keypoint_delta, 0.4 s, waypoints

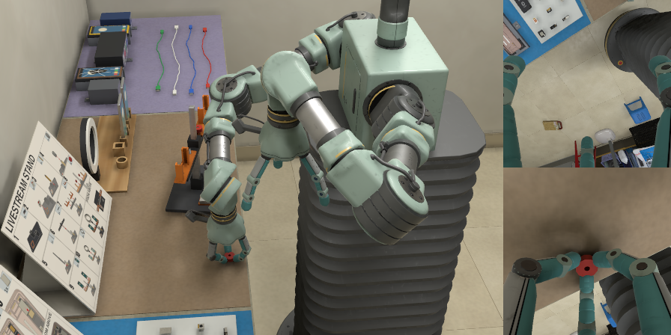R -66 1141 1215, 5 99 16, 77 -14 62, 18, tips 0 -17 145, 15 7 144, -15 8 145. L 51 770 1002, 0 100 0, -8 0 100, 142, tips 0 82 147, 71 -41 147, -71 -41 147. Base. Camera 1959, -1 59 81, 100 1 0

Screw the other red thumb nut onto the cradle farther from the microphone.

R500497500497500499504498504t500526483i468483474m535480470 L500500500500500500500500500 B500500500
